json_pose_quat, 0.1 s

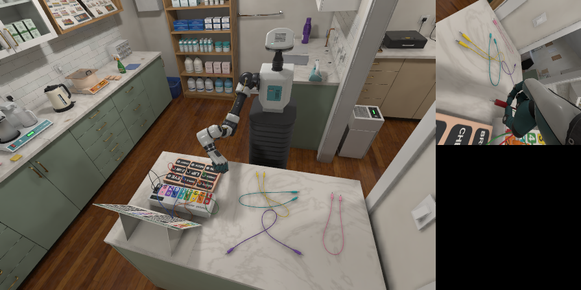R 620 -229 1005, 41 -3 -91, 30 95 10, 0, tips 17 39 106, 20 53 108, 7 45 63, -10 43 56, -22 42 51. Base. Camera 1302 43 1898, -69 -26 -68, -28 96 -9
{"arm": {"position": [0.620, -0.229, 1.005], "rotation": [0.208, 0.162, 0.965, 0.019], "gripper": 0.000, "thumb": [0.017, 0.039, 0.106], "index": [0.020, 0.053, 0.108], "middle": [0.007, 0.045, 0.063], "ring": [-0.010, 0.043, 0.056], "little": [-0.022, 0.042, 0.051]}, "base": [0.000, 0.000, 0.000]}

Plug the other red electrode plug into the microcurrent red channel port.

{"arm": {"position": [0.615, -0.262, 1.030], "rotation": [0.255, 0.079, 0.963, 0.019], "thumb": [0.019, 0.051, 0.099], "index": [0.021, 0.041, 0.100], "middle": [0.007, 0.044, 0.063], "little": [-0.021, 0.042, 0.051]}}
